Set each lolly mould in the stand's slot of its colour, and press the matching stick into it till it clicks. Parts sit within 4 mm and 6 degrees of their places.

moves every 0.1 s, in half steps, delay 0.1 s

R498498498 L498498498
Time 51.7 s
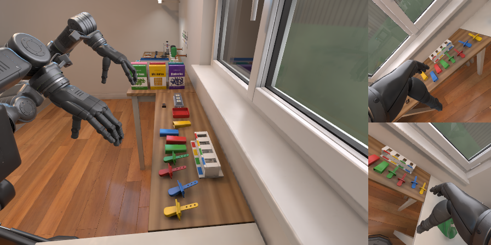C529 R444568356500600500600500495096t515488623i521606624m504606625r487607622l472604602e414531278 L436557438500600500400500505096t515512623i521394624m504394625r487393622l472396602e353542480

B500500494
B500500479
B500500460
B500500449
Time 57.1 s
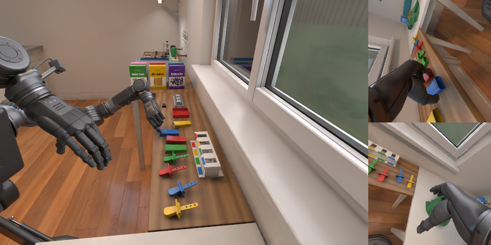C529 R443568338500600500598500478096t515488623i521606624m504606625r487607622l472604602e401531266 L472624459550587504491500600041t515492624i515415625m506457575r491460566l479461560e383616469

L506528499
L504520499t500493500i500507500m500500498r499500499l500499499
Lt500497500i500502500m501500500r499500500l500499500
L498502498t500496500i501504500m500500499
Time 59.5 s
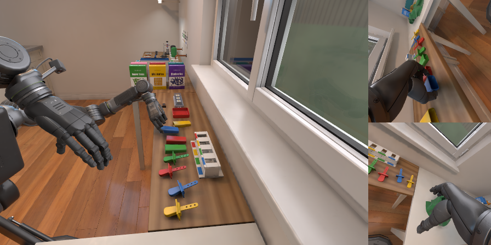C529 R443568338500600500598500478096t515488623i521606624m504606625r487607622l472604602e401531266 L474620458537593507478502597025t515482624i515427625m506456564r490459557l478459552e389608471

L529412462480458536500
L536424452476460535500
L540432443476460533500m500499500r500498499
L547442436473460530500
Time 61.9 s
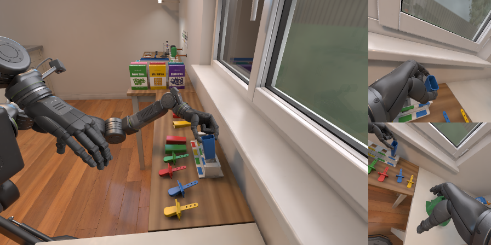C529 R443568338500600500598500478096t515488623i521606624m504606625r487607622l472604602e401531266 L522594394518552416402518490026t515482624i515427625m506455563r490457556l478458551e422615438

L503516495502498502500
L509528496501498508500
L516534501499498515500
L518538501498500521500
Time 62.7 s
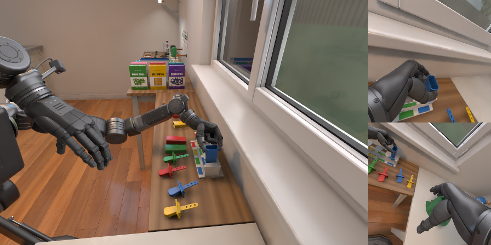C529 R443568338500600500598500478096t515488623i521606624m504606625r487607622l472604602e401531266 L527607394510554416401501489026t515482624i515427625m506455563r490457556l478458551e425613434

L498514498500500500500
hold
hold
hold
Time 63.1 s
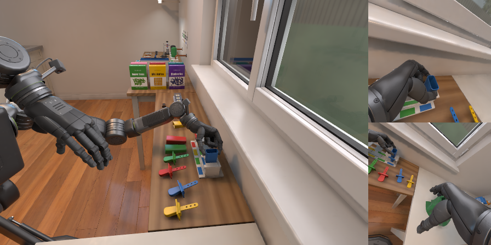C529 R443568338500600500598500478096t515488623i521606624m504606625r487607622l472604602e401531266 L527610395510554416401501489026t515482624i515427625m506455563r490457556l478458551e425614434

hold
hold
L498500498
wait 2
Lt500494499i501506499
Lt499500500i500501500
Lt500501500i500499500
Lt500502500i500499500
Lt500502500i500498500
Lt500503500i500497500
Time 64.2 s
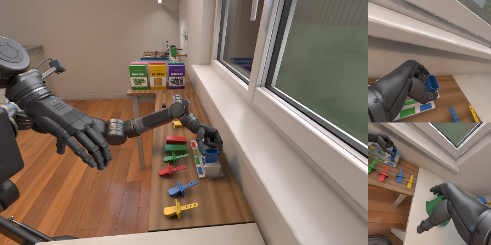C529 R443568338500600500598500478096t515488623i521606624m504606625r487607622l472604602e401531266 L527610395510554416401501489029t515484624i515424625m506455563r490457556l478458551e425614434

Lt500507500i500492500m500501504r500502504l501502502
Lt500505500m500500506l500501502
Lm500500506r500502507l501502505
Lt500501500m500500506
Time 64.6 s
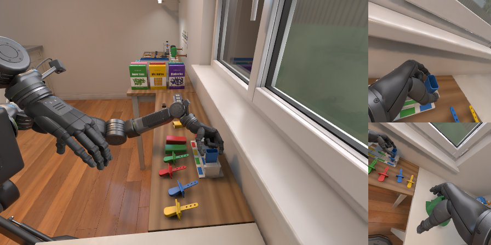C529 R443568338500600500598500478096t515488623i521606624m504606625r487607622l472604602e401531266 L527610394510554416401501489038t515489624i515417625m506455568r490459559l478459553e425614434

Lm500501505
Lr500500502l500500502
Lm500501502r500500502
Lr500500502l500500502
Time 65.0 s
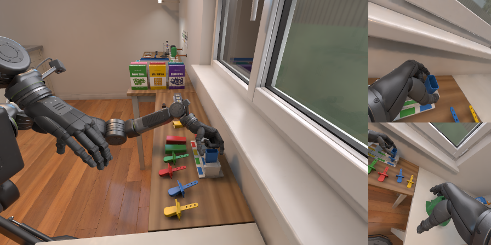C529 R443568338500600500598500478096t515488623i521606624m504606625r487607622l472604602e401531266 L527610394510554416401501489039t515490624i515416625m506457574r490459565l478461558e425614434

hold
Ll500500502
hold
L498494498
L494484503
L487470507502500500500
L473454499509508502500
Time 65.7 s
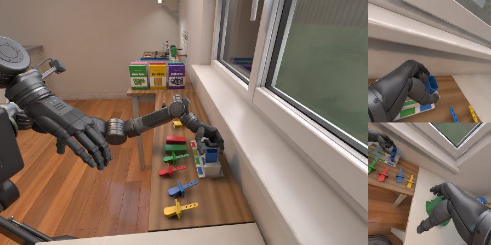C529 R443568338500600500598500478096t515488623i521606624m504606625r487607622l472604602e401531266 L526608395510554416401501489039t515490624i515416625m506457574r490459566l478461560e425614435

L461446485519516503500t500497500i500503500
L454446472531526502500t500491500i500508500
L450452463541532500500t500498500i500502500
L449454459546536497500t500494500i500505500m500500499r500500499l501500499
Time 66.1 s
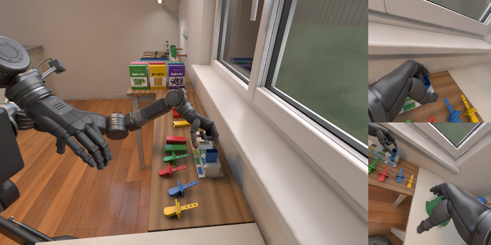C529 R443568338500600500598500478096t515488623i521606624m504606625r487607622l472604602e401531266 L518599392498569427400500504031t515485624i515422625m506457574r490459566l478461560e427606437

L447458455546538495500t500498500i500504500m500499500r500500501l501500500
L446462453545538491500t500497500i500505500
L444464452545538489500t500497500i500504500m500500501
L444468450542536488500i500504500r499500500
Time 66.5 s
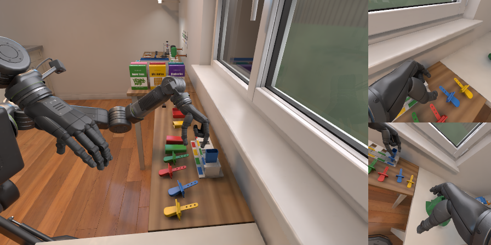C529 R443568338500600500598500478096t515488623i521606624m504606625r487607622l472604602e401531266 L507593384487588454404501529026t515482624i515426625m506456574r490459566l479461560e432598435

L443472448542536486500t501493499i501508499m500500498r500500498l500500498
L443478446541536482500t500501500i500501500m500500499r500501500l500501500
L443482446541536480500t500500501i500498500m500500501l500500501
L441492444538538476500r500500501l500500501
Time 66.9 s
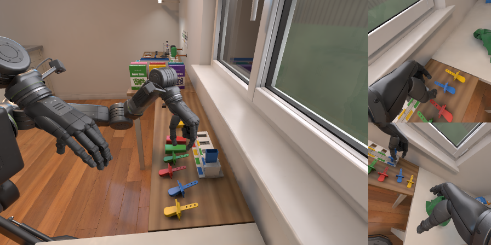C529 R443568338500600500598500478096t515488623i521606624m504606625r487607622l472604602e401531266 L496589375491598483414500551022t515480624i515429625m506457574r490460566l479461560e434593432

L442506444538538474500m500500501
L449526449536536473500
L461542455533536471500
L476558468531536470500
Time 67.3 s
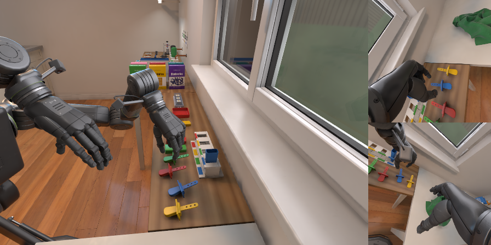C529 R443568338500600500598500478096t515488623i521606624m504606625r487607622l472604602e401531266 L487593366509599509429500571022t515479625i515427625m506457575r490460566l479461560e435594430

L488566480529538468500
L498570490526536465500
L505572495523536463500
L508572500523536461500
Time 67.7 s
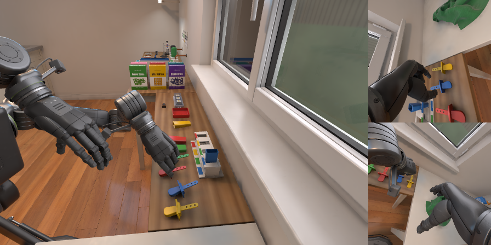C529 R443568338500600500598500478096t515488623i521606624m504606625r487607622l472604602e401531266 L488607364535591521449500586022t515479625i515427625m506457575r490460566l479461560e430602435

L511570502521536461500
L511558504516532464500
L509544504509524474500
L502524502505514485500
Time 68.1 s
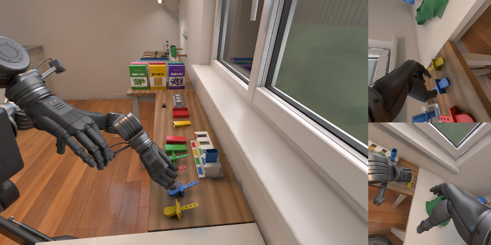C529 R443568338500600500598500478096t515488623i521606624m504606625r487607622l472604602e401531266 L491619365560578520469500595022t515479625i515427625m506457575r490460566l479461560e423608442

hold
hold
hold
hold
hold
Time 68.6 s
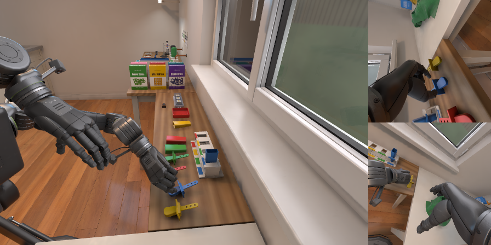C529 R443568338500600500598500478096t515488623i521606624m504606625r487607622l472604602e401531266 L491620365562576519471499596022t515479625i515427625m506457575r490460566l479461560e422609443

L500496500
hold
L500496500
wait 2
L502512502500500498500
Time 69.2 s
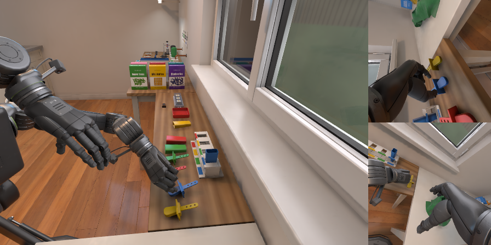C529 R443568338500600500598500478096t515488623i521606624m504606625r487607622l472604602e401531266 L492620365562576519471500596022t515479625i515427625m506457575r490460566l479461560e423608443

L507526503
L511536504
L511534504t500498499
L509528502t500499499i500501500
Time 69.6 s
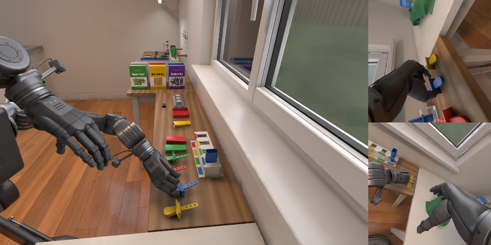C529 R443568338500600500598500478096t515488623i521606624m504606625r487607622l472604602e401531266 L494626366562576519471500596022t515479625i515427625m506457575r490460566l479461560e421611444

L504520501
L502510500
hold
hold
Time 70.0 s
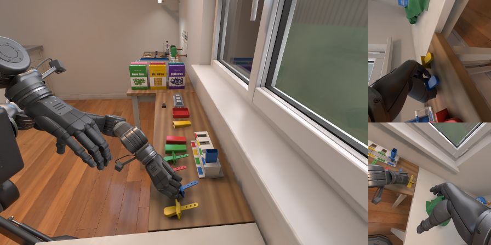C529 R443568338500600500598500478096t515488623i521606624m504606625r487607622l472604602e401531266 L495629367563576519471500596021t515478624i516428625m506457575r490460566l479461560e420612444

Lt500498500i500502500
Lt500496500i500504500
Li500504500
Lt499497500i499505500
Lt499497500i499505500
Lt500497500i500505500
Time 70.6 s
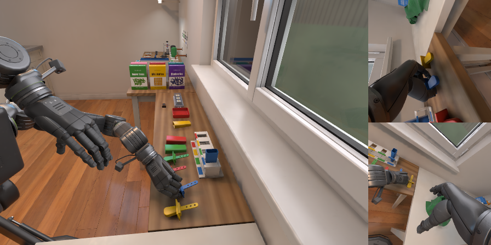C529 R443568338500600500598500478096t515488623i521606624m504606625r487607622l472604602e401531266 L495629367563576519471500596014t515474624i515433625m506457574r490460566l479461560e420612444

Lt500497500i500505500
Lt500499500i500503499
Lt501492498i502509497m500500498r500500498l500500498
Lt501486496i502515495m500500497r500500497
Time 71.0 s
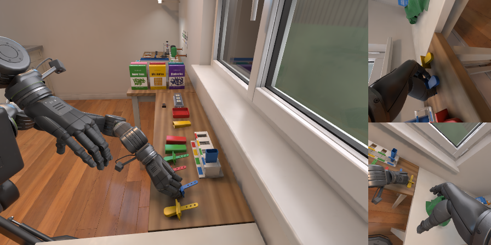C529 R443568338500600500598500478096t515488623i521606624m504606625r487607622l472604602e401531266 L495629367563576519471500596012t515473624i515436625m506457574r490460566l479461560e420612444

Lt502483495i503516495m500500497r500500497l501500497
Lm500500497r500500497
Lm500500497r500500497l501499497
Lm500500497r500500497
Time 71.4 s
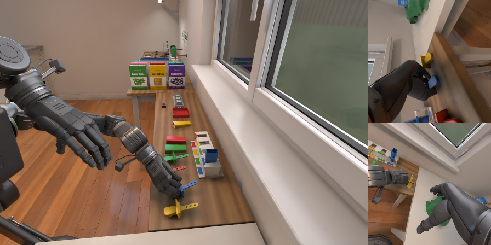C529 R443568338500600500598500478096t515488623i521606624m504606625r487607622l472604602e401531266 L495629367563576519471500596010t515471624i516437625m506456570r490460562l479461556e420612444

Lm500500497r500500497l500500498
Lm500500497r500500497l500500498
hold
Lm500500497r500499498l500499498
L495498497
hold
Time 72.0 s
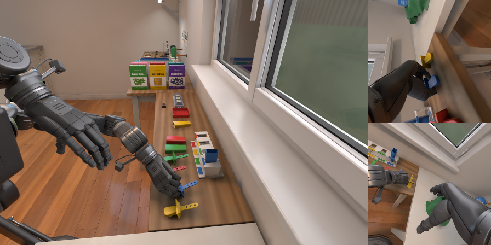C529 R443568338500600500598500478096t515488623i521606624m504606625r487607622l472604602e401531266 L495629367563576519471500596010t515471624i516437625m507456565r491460558l479460552e420612444

Lm500499498r499499499l500499499
hold
L498498498
Lr500498499
L500492498497496505500
L500478498492488514500
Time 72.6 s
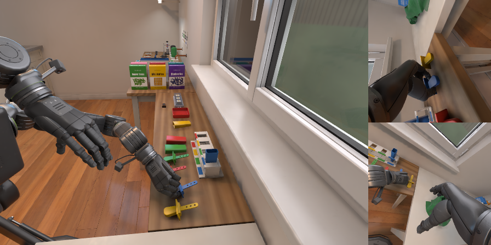C529 R443568338500600500598500478096t515488623i521606624m504606625r487607622l472604602e401531266 L495629366562576519471500596010t515471624i516437625m507455563r490458556l478458551e420612444

L504458501486480525500
L509442504482472534500
L512434508477466539500
L512432510473464540500
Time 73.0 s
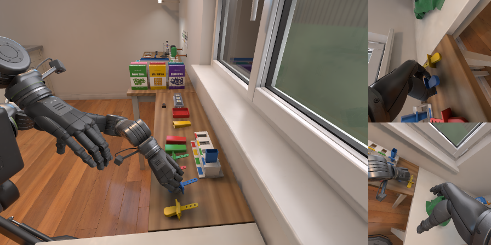C529 R443568338500600500598500478096t515488623i521606624m504606625r487607622l472604602e401531266 L495622367545587519457502590010t515471624i516437625m507455563r490457556l478458551e426608439

L515434515471466538500
L518438521468466535500
L521440526466466533500t503484496
L522442528463466531500
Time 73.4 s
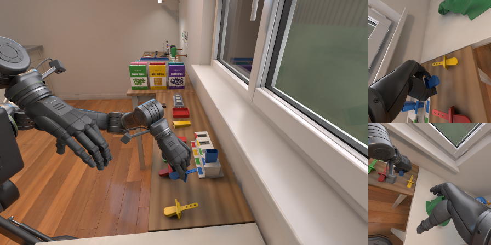C529 R443568338500600500598500478096t515488623i521606624m504606625r487607622l472604602e401531266 L498610370517598507436506576010t515471624i516437625m507455563r490457556l478458551e430602435

L522444530462468528500e508476500
L522448532460468526500
L523450536460468524500
L526452538457468522500
